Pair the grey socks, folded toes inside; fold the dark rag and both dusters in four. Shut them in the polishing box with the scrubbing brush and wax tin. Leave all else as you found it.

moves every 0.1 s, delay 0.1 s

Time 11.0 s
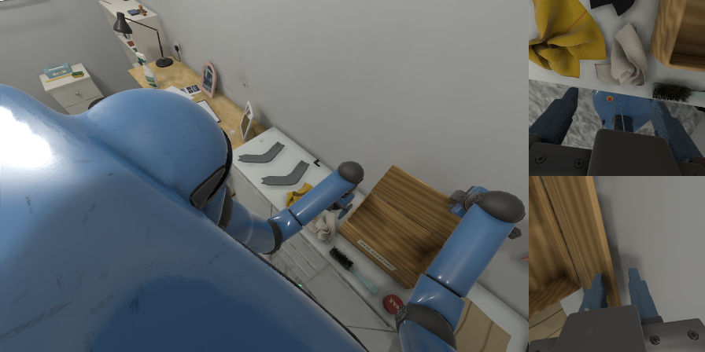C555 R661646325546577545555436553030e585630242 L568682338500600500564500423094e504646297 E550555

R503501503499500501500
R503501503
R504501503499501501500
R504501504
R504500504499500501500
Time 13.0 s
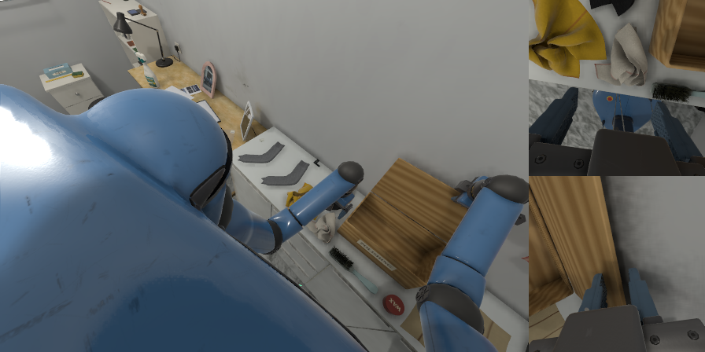C555 R669648333542582540559442557030e593618251 L568682338500600500564500423094e504646297 E550555

hold
hold
hold
R501500502
R502500502
R503500503
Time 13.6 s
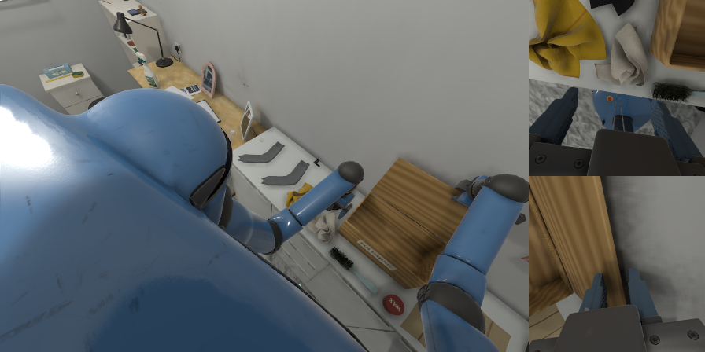C555 R669648333542582540559443557030e594617251 L568682338500600500564500423094e504646297 E550555

R504500504501500499500
R501501501500500500500
R501500501500500500500
R501500501
hold
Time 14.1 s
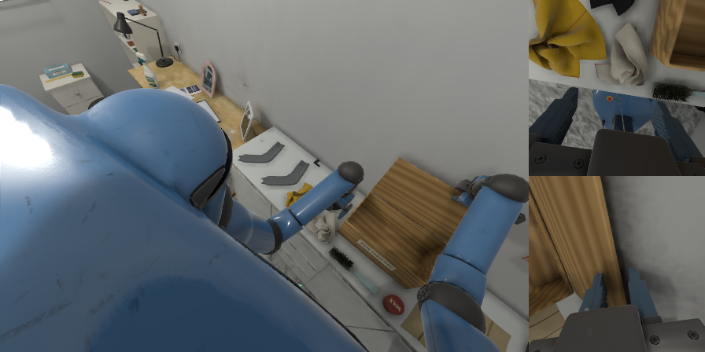C555 R669648333542582539559443556030e593617251 L568682338500600500564500423094e504646297 E550555

hold
hold
R500498501
R499496500
R498494498
R496492496
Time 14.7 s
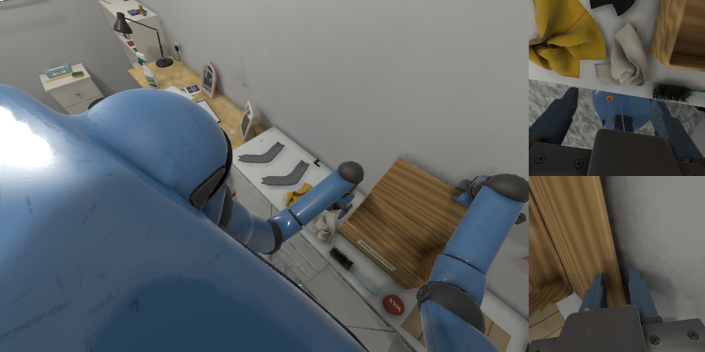C555 R669647333542582539559442556030e593618251 L568682338500600500564500423094e504646297 E550555

R494492495
R494493495
R496495496
R498496498
R499498499
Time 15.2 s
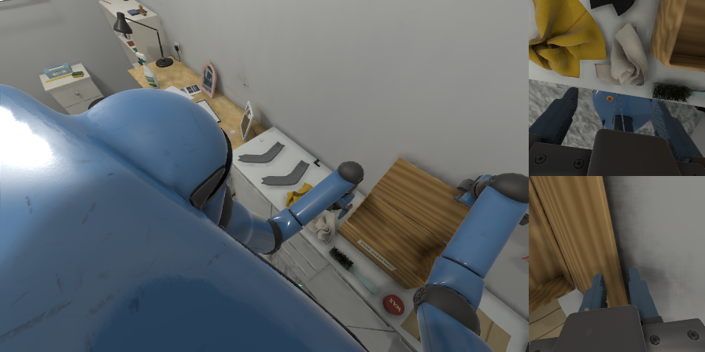C555 R666644331542582540559442556030e592620250 L568682338500600500564500423094e504646297 E550555

hold
hold
R498491498501500500540 L499497500501501498476
R495483495 L499493501503502497500
R486482486 L496486502505503495500
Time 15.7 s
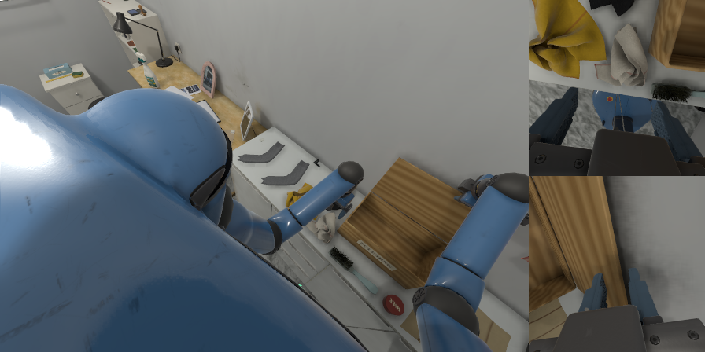C555 R666642330542581540559442556030e592620249 L568682338501600500564500423094e503646296 E550555

R478484479501501501500 L494481503505505493500
R479490480504506503500 L494483503505505493500
R485497483506510506500 L495487503504505494500
R487501481508512508500 L495489503503505495500
R487503477509513508500 L495488504503505494500
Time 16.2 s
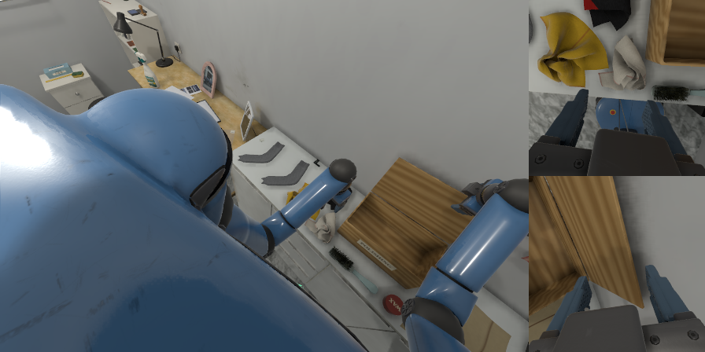C555 R657635322542581542566442548070e588627245 L566674340513599509557500418070e498648294 E550555

R486503474508513508500 L493487504504505494500
R485502471508512508500 L491486504504505494500
R484502469508512507500 L490485504503505494500
R483503468508512507500 L490485503503505495500
R483504468508512508500 L490486504504504495500
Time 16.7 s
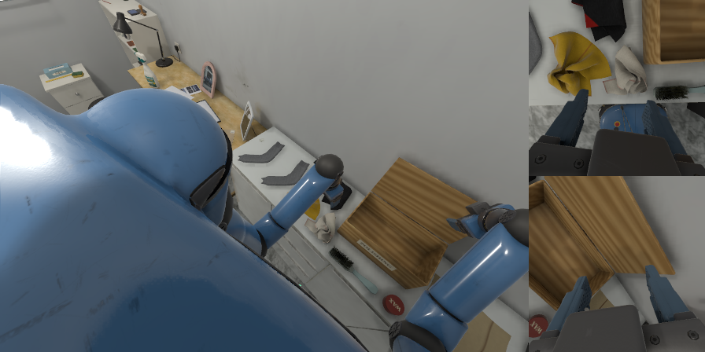C555 R649636307540580545582447520070e581637233 L561666342525596513549499413070e492650292 E550555

R484504469508512508500 L490487504504505494500
R485504471508513508500 L491488504503505494500
R486504473507513508500 L491488503502505495500
R486505475506513508500 L491489503502505495500
R486505475505513509500 L490490503502505495500
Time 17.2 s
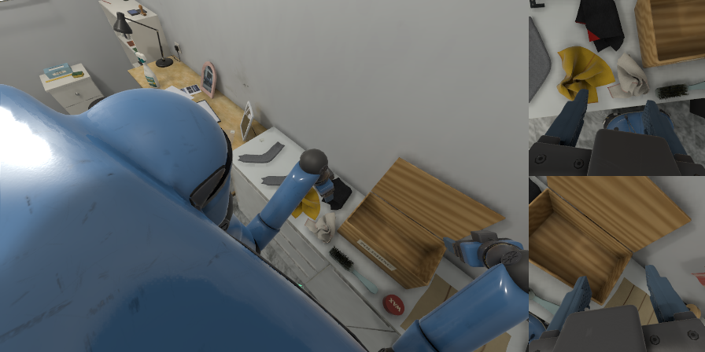C555 R640638290540578548591459492070e572645221 L556659344536592516540500409070e487651290 E550555

R486506474505513509500 L490490503502506495500
R486506474505513508500 L490489503502506495500
R486506474505513508500 L490490502501505495500
R486507473505513509500 L489490502501505495500
R486507473505514509500 L489490503502506494500
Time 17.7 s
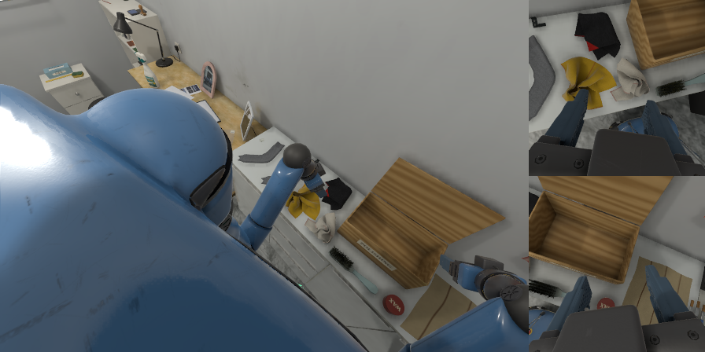C555 R633642276539580546591476465070e564649211 L551653346547587514531499405070e484651288 E550555

R486507473506514508500 L489490503502506494500
R485508473506513508500 L488490502502505495500
R486508474505512508500 L488490502502505495500
R489506480504510507500 L490493502501504496500
R493505486502507505500 L493495502500503498500
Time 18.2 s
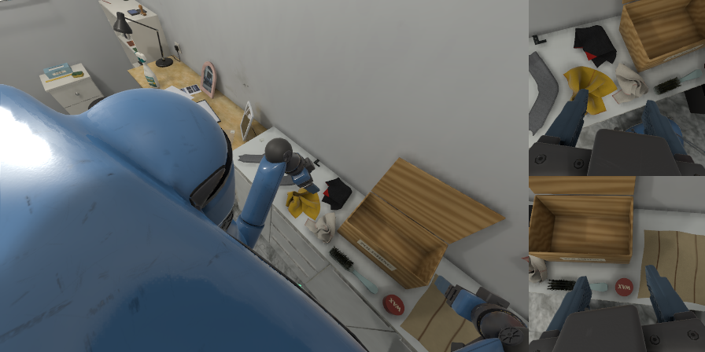C555 R625646261537581545581495441070e553651201 L544648347557581512520500402070e481651287 E550555

R496503493501504502500 L497497501500502499500
hold
hold
hold
hold
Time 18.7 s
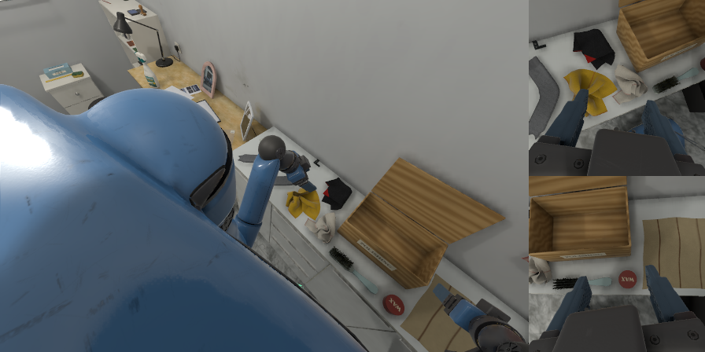C555 R623647257537581544576500436070e549652199 L542647348559580510517500401070e481651287 E550555

B500503500
L500500500 B501510500
B501517500
B502524500
B503530500
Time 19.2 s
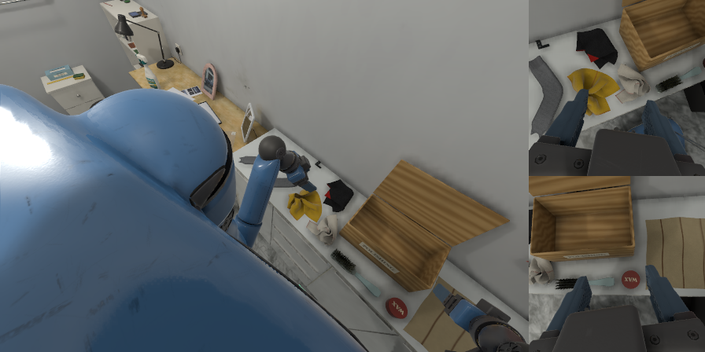C555 R622647258537581545577500436070e549652199 L542646348559580511517500401070e481651287 E550555

B503536500
B503541500
B504546500
B505550500
B505553500
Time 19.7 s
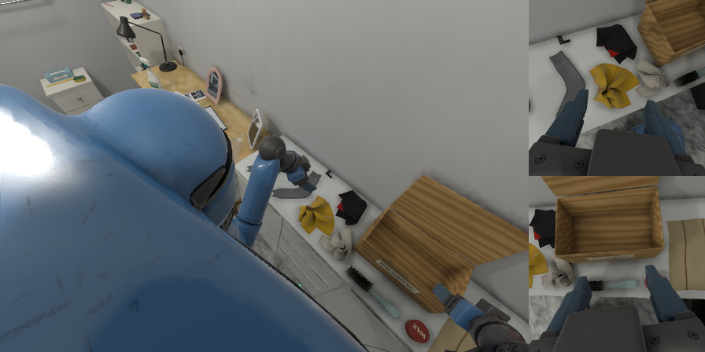C555 R622647257537581545577500436070e551652197 L542647348559580510517500401070e482651285 E550555

B505556500
B505559500
B505561500
B505561500
B505561500
